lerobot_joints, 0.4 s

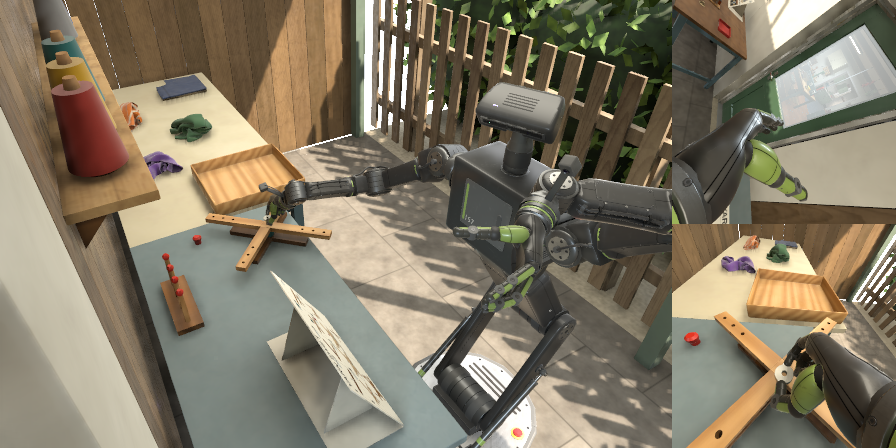R joints 17 52 -3 82 9 -86 114, 466 -642 104, 44 -16 -88, -36 -93 -1, 13, tips 17 26 106, 18 65 108, 6 43 68, -10 42 60, -22 40 54. L joints 5 129 30 118 -112 63 1, 487 333 648, 97 -26 -2, -24 -91 33, 96, tips 15 12 123, 21 -106 124, 4 -106 125, -13 -107 122, -28 -104 102. Torso joints 457. Base. Camera 936 715 1151, -38 -70 -60, -87 50 -2
{"right_j1.pos": 16.6, "right_j2.pos": 52.1, "right_j3.pos": -2.7, "right_j4.pos": 81.9, "right_j5.pos": 8.7, "right_j6.pos": -85.5, "right_j7.pos": 113.8, "right_grip.pos": 14, "right_thumb_x.pos": 17.1, "right_thumb_y.pos": 26.0, "right_thumb_z.pos": 106.4, "right_index_x.pos": 17.8, "right_index_y.pos": 64.9, "right_index_z.pos": 107.9, "right_middle_x.pos": 6.2, "right_middle_y.pos": 43.5, "right_middle_z.pos": 67.6, "right_ring_x.pos": -9.7, "right_ring_y.pos": 41.7, "right_ring_z.pos": 60.0, "right_little_x.pos": -21.7, "right_little_y.pos": 40.3, "right_little_z.pos": 54.3, "left_j1.pos": 4.5, "left_j2.pos": 128.7, "left_j3.pos": 29.7, "left_j4.pos": 117.7, "left_j5.pos": -112.4, "left_j6.pos": 62.9, "left_j7.pos": 0.8, "left_grip.pos": 100, "left_thumb_x.pos": 15.0, "left_thumb_y.pos": 12.0, "left_thumb_z.pos": 123.1, "left_index_x.pos": 21.1, "left_index_y.pos": -105.7, "left_index_z.pos": 124.2, "left_middle_x.pos": 4.0, "left_middle_y.pos": -106.2, "left_middle_z.pos": 125.3, "left_ring_x.pos": -12.6, "left_ring_y.pos": -106.9, "left_ring_z.pos": 121.5, "left_little_x.pos": -28.2, "left_little_y.pos": -104.4, "left_little_z.pos": 102.2, "t1.pos": 456.7, "forward.pos": 0.0, "left.pos": 0.0, "turn_left.pos": 0.0}

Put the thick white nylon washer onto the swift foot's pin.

{"right_j1.pos": 17.2, "right_j2.pos": 52.3, "right_j3.pos": -2.4, "right_j4.pos": 75.6, "right_j5.pos": 8.7, "right_j6.pos": -79.7, "right_j7.pos": 112.2, "right_grip.pos": 11, "right_thumb_x.pos": 17.4, "right_thumb_y.pos": 27.4, "right_thumb_z.pos": 105.5, "right_index_x.pos": 18.5, "right_index_y.pos": 60.6, "right_index_z.pos": 106.1, "right_middle_x.pos": 6.2, "right_middle_y.pos": 43.9, "right_middle_z.pos": 67.0, "right_ring_x.pos": -9.7, "right_ring_y.pos": 41.8, "right_ring_z.pos": 59.4, "right_little_x.pos": -21.5, "right_little_y.pos": 40.3, "right_little_z.pos": 54.3, "left_j1.pos": 4.5, "left_j2.pos": 128.7, "left_j3.pos": 29.7, "left_j4.pos": 117.8, "left_j5.pos": -112.5, "left_j6.pos": 62.9, "left_j7.pos": 0.8, "left_grip.pos": 100, "left_thumb_x.pos": 15.0, "left_thumb_y.pos": 11.9, "left_thumb_z.pos": 123.1, "left_index_x.pos": 21.1, "left_index_y.pos": -105.6, "left_index_z.pos": 124.2, "left_middle_x.pos": 4.0, "left_middle_y.pos": -106.2, "left_middle_z.pos": 125.3, "left_ring_x.pos": -12.6, "left_ring_y.pos": -106.9, "left_ring_z.pos": 121.5, "left_little_x.pos": -28.2, "left_little_y.pos": -104.4, "left_little_z.pos": 102.2, "t1.pos": 457.1, "forward.pos": 0.0, "left.pos": 0.0, "turn_left.pos": 0.0}
